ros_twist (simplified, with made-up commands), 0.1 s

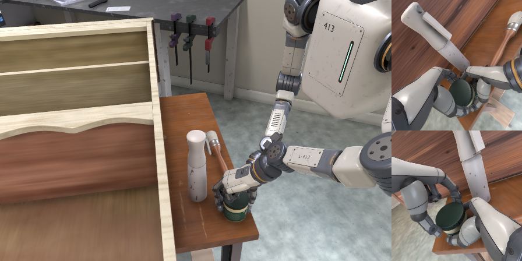R 379 58 29, 42 76 -49, 88 -48 1, 63, tips 14 9 124, 23 90 128, 6 83 126, -10 43 56, -22 42 51. L 378 57 75, -1 1 -100, -79 61 2, 70, tips 17 -3 124, 24 -88 125, 6 -87 125, -10 -41 57, -22 -41 51. Camera 686 524 772, -29 -72 -63, -92 39 -2

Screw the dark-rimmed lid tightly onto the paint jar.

right_twist: {linear: {x: 0.000, y: 0.000, z: 0.000}, angular: {x: 0.00, y: 0.00, z: 0.00}}
right_gripper: {position: 0.049}
right_thumb: {thumb_x: 0.000, thumb_y: 0.000, thumb_z: 0.000}
right_index: {index_x: 0.000, index_y: 0.000, index_z: 0.000}
right_middle: {middle_x: 0.000, middle_y: 0.000, middle_z: 0.000}
right_ring: {ring_x: 0.000, ring_y: 0.000, ring_z: 0.000}
right_little: {little_x: 0.000, little_y: 0.000, little_z: 0.000}
left_twist: {linear: {x: 0.000, y: 0.000, z: 0.000}, angular: {x: 0.00, y: 0.00, z: 0.00}}
left_gripper: {position: 0.089}
left_thumb: {thumb_x: -0.005, thumb_y: 0.025, thumb_z: 0.004}
left_index: {index_x: 0.000, index_y: -0.028, index_z: 0.000}
left_middle: {middle_x: 0.000, middle_y: -0.041, middle_z: 0.000}
left_ring: {ring_x: 0.001, ring_y: 0.004, ring_z: 0.021}
left_little: {little_x: -0.002, little_y: 0.005, little_z: 0.015}
